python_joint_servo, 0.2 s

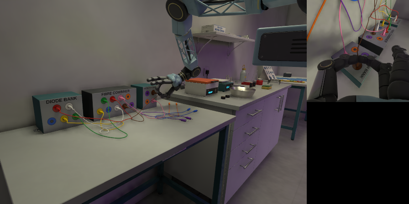R joints 4 79 -45 87 -71 -92 15, 790 -204 104, 48 68 -55, 7 59 80, 0, tips 0 -10 158, 30 103 172, 0 7 161, -30 103 173. Torso joints 710. Camera 68 702 330, 62 -74 -24, -76 -65 2
arm.servo_j([0.068, 1.384, -0.779, 1.515, -1.244, -1.612, 0.268])
arm.gripper.move(0.000)
arm.move_thumb(0.000, -0.010, 0.158)
arm.move_index(0.030, 0.103, 0.172)
arm.move_middle(0.000, 0.007, 0.161)
arm.move_ring(-0.030, 0.103, 0.173)
torso.move(0.710)

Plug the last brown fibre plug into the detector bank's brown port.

arm.servo_j([0.067, 1.382, -0.778, 1.517, -1.242, -1.613, 0.262])
arm.move_thumb(0.000, -0.012, 0.155)
arm.move_index(0.030, 0.117, 0.163)
arm.move_middle(0.000, 0.003, 0.153)
arm.move_ring(-0.030, 0.116, 0.164)
